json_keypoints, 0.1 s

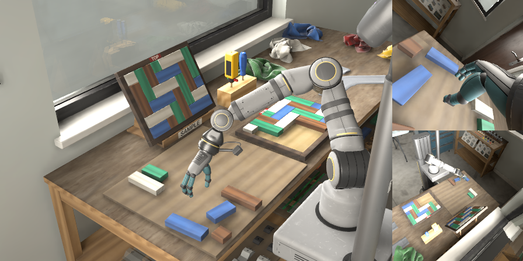R 426 193 82, 1 0 -100, 20 98 0, 52, tips 13 7 105, 18 71 105, 3 72 105. Base. Camera -294 1040 959, 55 -65 -52, -78 -63 -3
{"arm": {"points": [425.4, 192.7, 201.5, 419.2, 157.8, 81.4, 433.2, 228.1, 81.7], "thumb": [13.1, 7.2, 104.6], "index": [17.8, 71.4, 105.4], "middle": [3.3, 71.6, 105.2]}, "base": [0.0, 0.0, 0.000]}

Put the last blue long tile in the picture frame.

{"arm": {"points": [405.7, 264.5, 197.5, 407.1, 229.0, 77.3, 405.8, 300.9, 77.6], "thumb": [13.3, 7.5, 104.6], "index": [17.8, 71.0, 105.4], "middle": [3.3, 71.3, 105.3]}, "base": [0.0, 0.1, 0.000]}
